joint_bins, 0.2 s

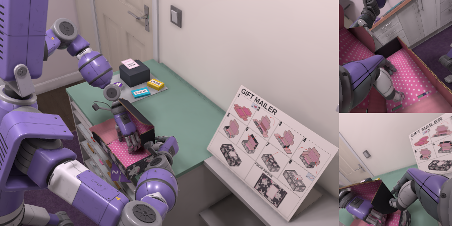R joints 85 70 -89 117 129 -1 8, 471 -107 934, -1 89 -46, 100 3 4, 12, tips 15 27 123, 20 55 127, 5 53 126, -12 55 120. L joints 127 31 -140 105 -41 15 118, 420 52 817, -4 0 -100, -5 100 0, 65, tips 15 -10 124, 21 -91 126, 5 -88 124, -13 -92 121. Torso joints 423. Base. Camera -14 -875 1817, 45 63 -64, 82 -57 1

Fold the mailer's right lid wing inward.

87 132 176 126 127 107 99 118 128 119 129 129 148 126 128 145 129 128 136 129 128 128 129 128 128 129 128 194 128 128 128 128 128 128 128 128 128 128 128 128 128 128 128 128
